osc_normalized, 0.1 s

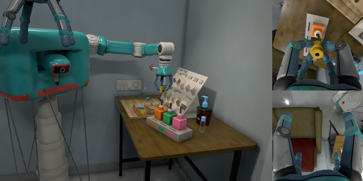R 513 -319 1215, 0 0 -100, 0 100 0, 126, tips 0 -73 123, 72 0 123, 0 72 123, -72 0 123. L 481 378 968, -1 0 -100, -55 83 0, 27, tips 0 19 122, 20 0 122, 0 -21 122, -20 0 122. Base. Camera 895 -562 1222, -51 82 -26, 84 53 3

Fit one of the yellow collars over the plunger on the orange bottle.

[0.000, 0.000, 0.000, 0.000, 0.000, 0.000, -1.00, 0.000, 0.000, 0.000, 0.000, 0.000, 0.000, 0.000, 0.000, 0.000, 0.000, 0.000, 0.000, 0.002, 0.011, -0.007, -0.013, 0.006, 0.002, 0.81, 0.000, 0.000, 0.000, 0.000, 0.000, 0.000, 0.000, 0.000, 0.000, 0.000, 0.000, 0.000, 0.000, 0.000, 0.000]
